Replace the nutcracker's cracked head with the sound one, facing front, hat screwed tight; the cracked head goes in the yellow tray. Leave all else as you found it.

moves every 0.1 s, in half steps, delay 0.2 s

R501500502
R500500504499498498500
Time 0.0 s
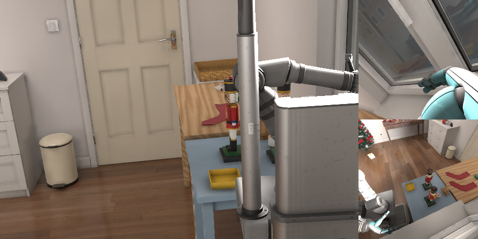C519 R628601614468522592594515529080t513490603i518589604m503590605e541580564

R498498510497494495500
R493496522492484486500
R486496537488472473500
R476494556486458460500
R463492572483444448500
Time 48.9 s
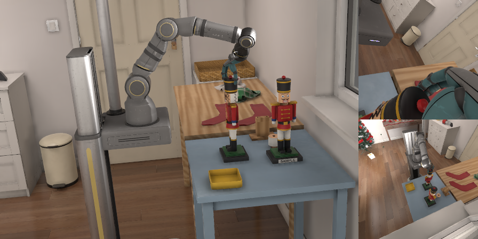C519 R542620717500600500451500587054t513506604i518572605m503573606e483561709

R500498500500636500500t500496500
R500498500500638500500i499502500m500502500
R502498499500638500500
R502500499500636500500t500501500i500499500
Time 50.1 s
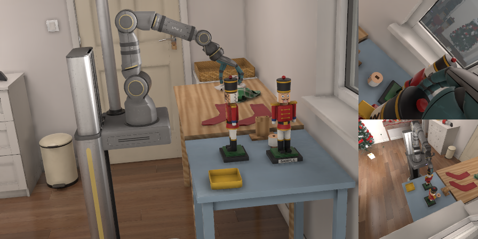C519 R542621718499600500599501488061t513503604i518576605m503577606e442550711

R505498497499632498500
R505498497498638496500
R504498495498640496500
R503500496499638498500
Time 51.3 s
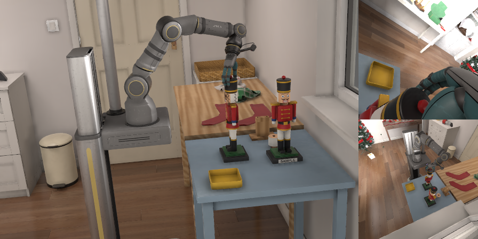C519 R543621717500600500448500415061t513503604i518576605m503577606e483561711

Rt500505500i500495500m500495500
hold
Rt500505500i500495500m500495500
Rt500499500i500495500m500495500
Rt500499500i500495500m500495500
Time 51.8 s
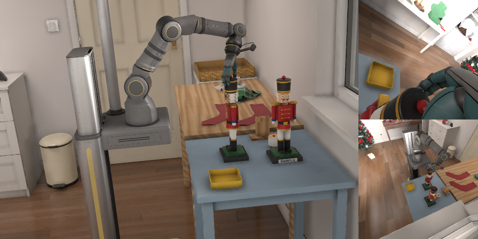C519 R543621717500600500448500414054t513505604i518572605m503573606e482561711

Rt500501500i500499500m500500499
Rt500511500i500496500m500499499
Rt501520499i500491500m500496499
Rt501525497i500486499m500493499
Rt501523497m500492499
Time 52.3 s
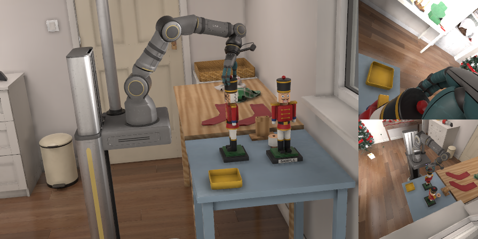C519 R542621717500600500448500414053t513505604i518571605m503571605e482561711

R501500497500480500500i499485498m501492499
R501498497500440500500
R500498500502400499500
R500498500500378500500m500492499
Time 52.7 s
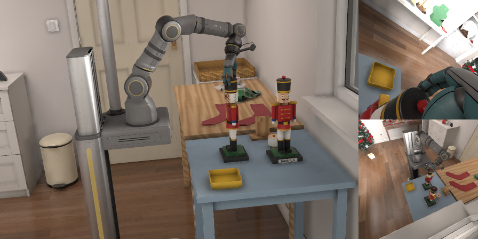C519 R543621717501600500454500411050t512508605i518570605m503570605e482561711

R500498500500370500500
R500498500500370500500
R499498498500370500500
R499498498500370500500
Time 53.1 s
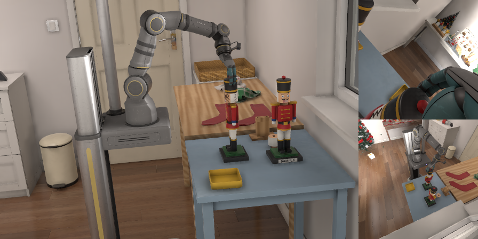C519 R543621717500600501524501403050t513507605i517570605m503570605e467553711

R499498498500372500500
R499498498500378500500
R499498498502384499500
R501498497502392499500
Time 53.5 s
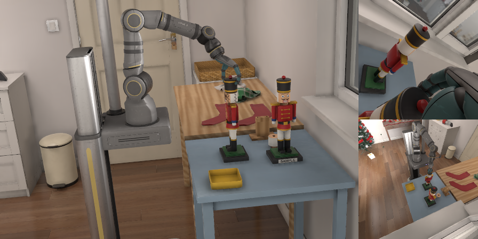C519 R542621718499600500585501448050t514508605i517570605m503570605e447550714

R501498497502398499500
R500500496502398499500
R500498496502394499500
R500498496503388501500
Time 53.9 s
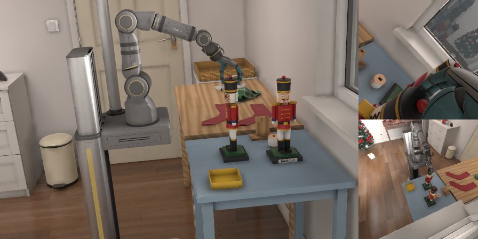C519 R542621718500600500598501518050t514508605i517571605m503570605e443550709

R501498497502380499500
R501498497503372501500t498521496i500484498
R503498496503370501500
R503498496503368501500
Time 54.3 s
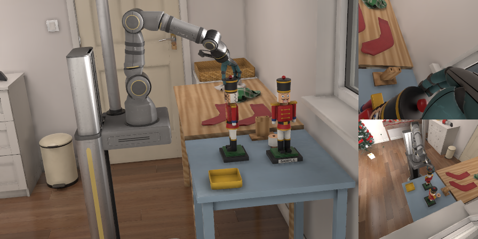C519 R542620718500600499570501571050t514508605i517571605m503571605e450550708

R503498496503370501500
R503498496501368502500
R503498496501370502500
R503498496501382502500
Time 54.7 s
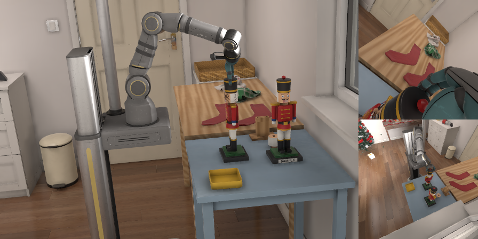C519 R542620717501600500499500600050t513508604i518571605m503571605e469554709

R501498497501422502500
hold
hold
hold
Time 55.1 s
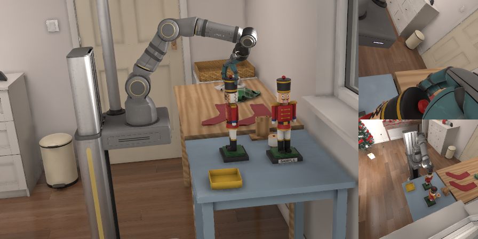C519 R542620717500600500441500581050t512508604i518571605m503571605e484562710

hold
R502498499
R502496499
R502492499t502522497
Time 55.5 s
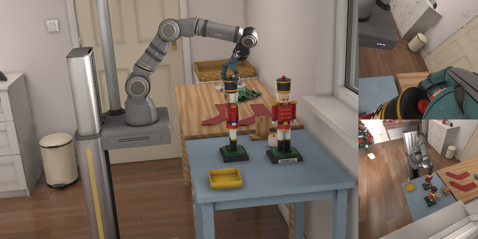C519 R542620717500600500440500580050t511508604i518570605m503571605e484562710

R501488497500504500500
R501486497500508500500
R501486497500512500500
R500488500500514500500
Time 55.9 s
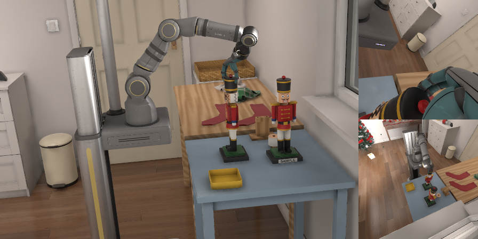C519 R542619717500600500441500581050t512508604i518570605m503571605e484562710

R500492500
hold
hold
R507486487500504500500
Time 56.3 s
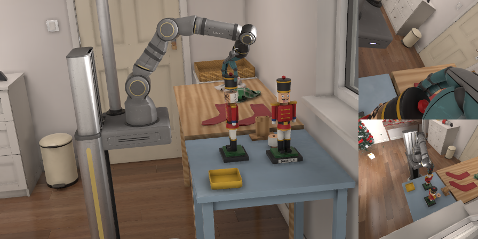C519 R542617717500600500446500584050t512508604i518570605m503571605e483561709

R516478471500506500500t503522497
R532486445500514500500
R544510422500518500500
R552542406500524500500
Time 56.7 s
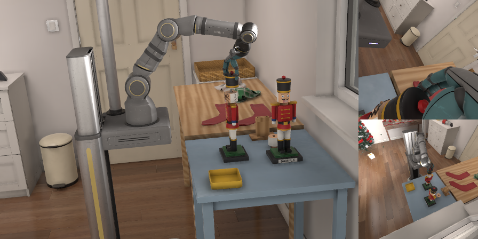C519 R544615714500600500448500586050t512508604i518570605m503571605e483562709

R551566405502524499500
R545590415502526499500
R535606429502526499500
R525620446499526498500e532544479
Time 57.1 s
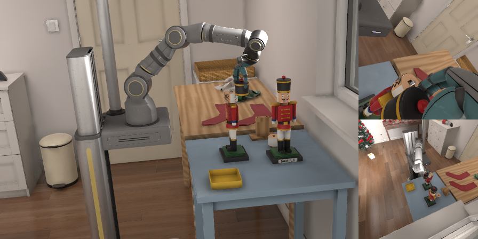C519 R553625697500600501462499593050t513508604i518570605m503570605e494571701

R515628460499526498500
R507632471499526498500
R504634478499526498500
R502634478500526500500
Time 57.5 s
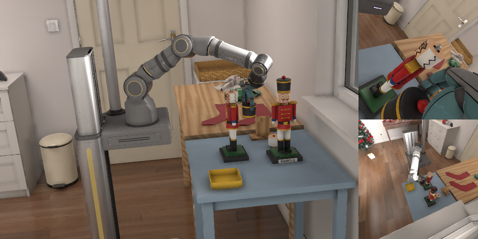C519 R557644690500600501476499597050t513508604i518570605m503570605e498577698

R504634478500526500500
R507630471501526497500
R511626465501526497500e526572472
R513618466499524498500
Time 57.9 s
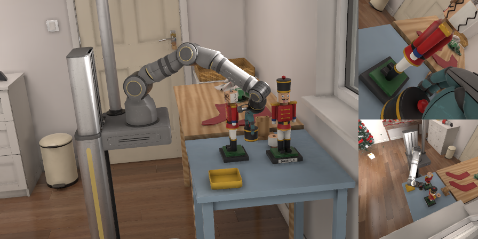C519 R558668686500600501491499600050t513508604i518570605m503570605e502585694

R513608473499520498500
R509590484499514498500
R504568491
R501540497500504500500
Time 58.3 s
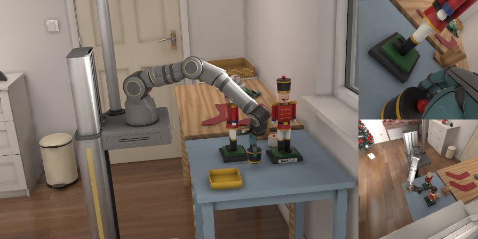C519 R560690680501600501506499600050t513508604i518570605m503570605e506601688

R500518500
hold
hold
R500500500t501517498i499489499m501494499
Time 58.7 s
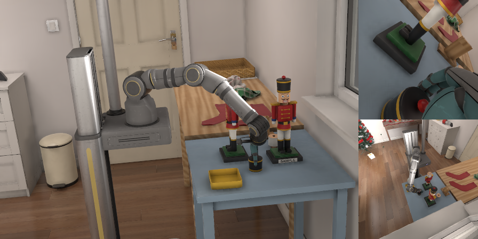C519 R560695680502600501508499600050t513508604i518570605m503570605e507604687

R500498500t500506500i500496500m500498500
Rt500499500i500501500m500501500
R500496500t500499500i500501500
R500492500t500499500i500502500m500502500
R500486500t500498500i500502500m500503500
R500476500t500494500i500506500m500506500
R500466500500502500500t500490500i500510500m500510500
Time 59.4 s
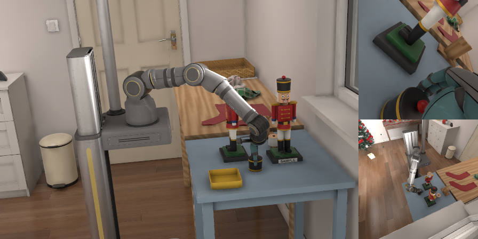C519 R560695680501600501508499600055t513505604i518573605m503572606e507604687

R497450504501514506500m500509500
R495434507502528512500
R490424515504542520500
R485418519507554526500
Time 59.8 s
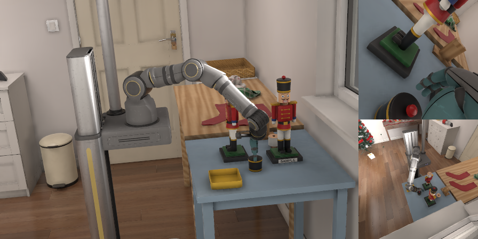C519 R560687680499600502515499599075t513495604i518582605m503583606e505597689

R481418524511560528500e475428529
R479418525513562529500t500501500
R476420527517562527500
R476420527519562526500
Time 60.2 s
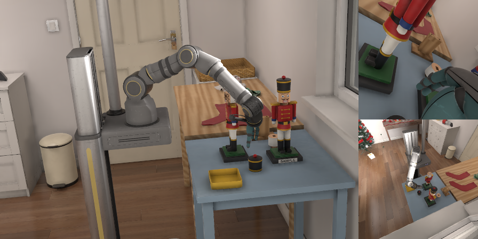C519 R556672684485598510548499588075t513495604i518583605m503583606e501584693

R475420529519562524500
R475420529523562522500
R473420530525562521500
R471420531527562517500
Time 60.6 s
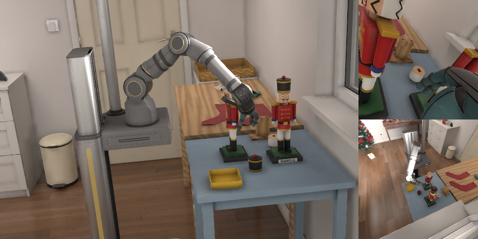C519 R552660689478594526574499567074t513496604i518583605m503583606e495575696

R471420531528562514500
R470420534531562511500
R469420535532562508500
R469420535531560506500
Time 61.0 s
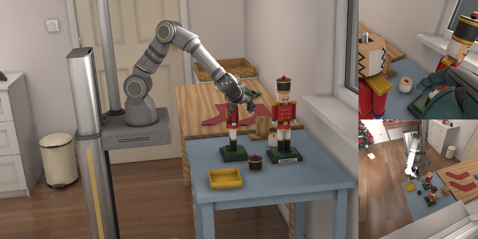C519 R547644696485585551596499530074t513496604i518583605m503583606e480560701

R470426534530556505500
R474436532526550502500
R479452529522540499500
R485466526517530498500
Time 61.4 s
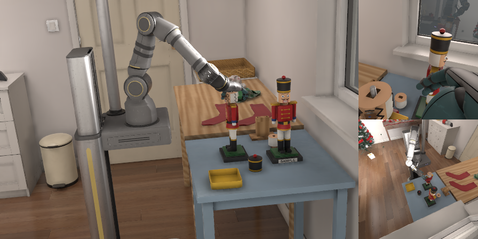C519 R542632702502575566600500498074t513496604i518583605m503583606e465553704

R491482516511518499500
R498492508
hold
hold
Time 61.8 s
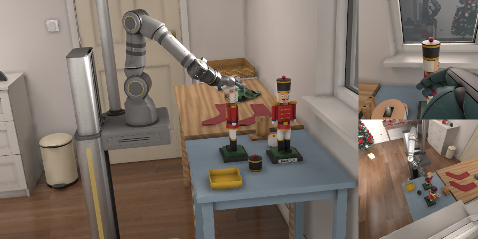C519 R540626707514568572598500480074t513496604i518583605m503583606e452551706

hold
R504510512
R506522524
R508536536
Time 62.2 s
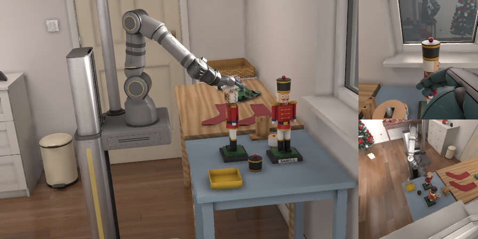C519 R540626707514568572598500480074t513496604i518583605m503583606e451551706

R509540543
R508540541
R507532535
R504520520
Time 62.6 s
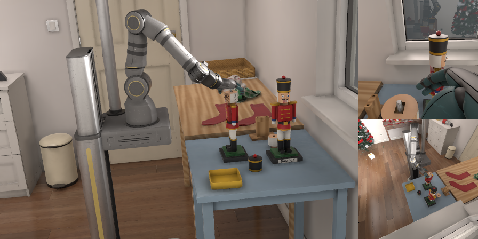C519 R541632713514568572598500481074t513496604i518583605m503583606e454551706

hold
hold
R502500499
hold
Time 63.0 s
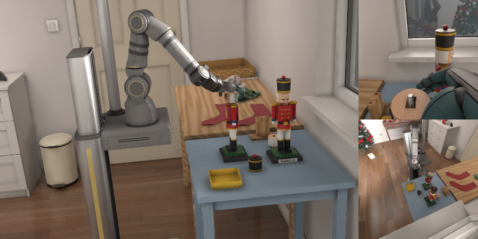C519 R542635717514568572598500481074t513496604i518583605m503583606e457551707

Rt500503500i500497500m500498500
Rt500506500i500495500m500496500
Ri500495500
Rt500505500i500495500m500496500
Rt499505500i500495500m500495500
Rt499505500i500495500
Rt500505500i500495500m500495500
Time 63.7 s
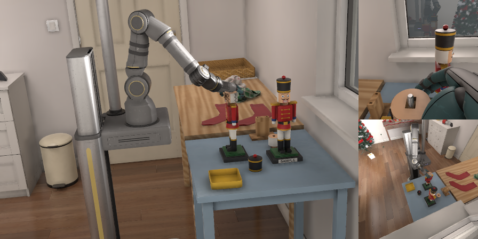C519 R542635717514568572598500481062t513502604i518576605m503579606e457551707

Rt500505500i500495500m500495500
Rt500504500i500495500m500495500
Rt500504500i500495500m500495500
Rt500499500i499500500m500495500
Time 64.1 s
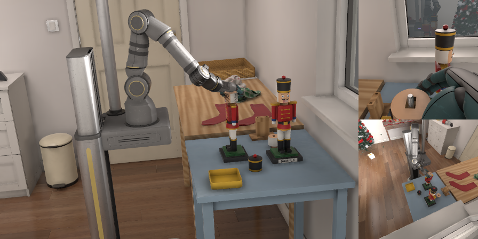C519 R542635717514568572598500481050t513508604i518570605m503572606e457551707

Ri500501500m500495500
Rt500503500i500498500m500499500
Rt501513499i500492499m500497499
Rt501522497i500486498m500495498
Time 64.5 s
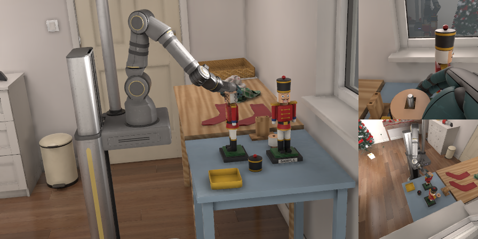C519 R542635717514568572598500480050t513507604i518570605m503569606e457551707

Rt501524496i500486498m500493498
R502496499t501524496i500485498m501492499
R502484499m501491499
R502468499t502523496
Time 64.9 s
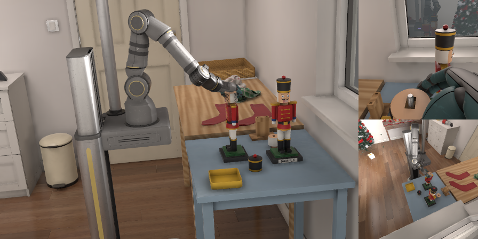C519 R542635717514568572598500481046t512510604i518568605m503568605e457551707

R500454500i499485498
R500444500
R502440499
R502440499
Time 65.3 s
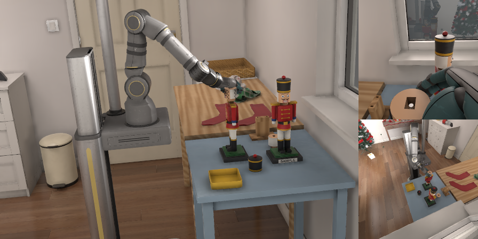C519 R542628717514568572598500480046t512510604i518568605m504568605e451551707

R502442499
R499448498
R501464497
hold
